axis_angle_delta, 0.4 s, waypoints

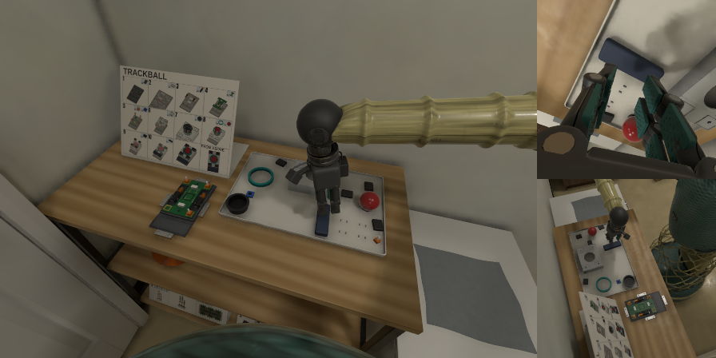R 556 -2 896, 8 -21 -97, 96 28 1, 34. Base. Camera 129 23 1369, 68 20 -70, 29 -96 0

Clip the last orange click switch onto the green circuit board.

position: -1.3 -15.6 -2.0; rotation: -0.90 -0.18 -0.40 4.9
base: 0.0 0.0 0.0
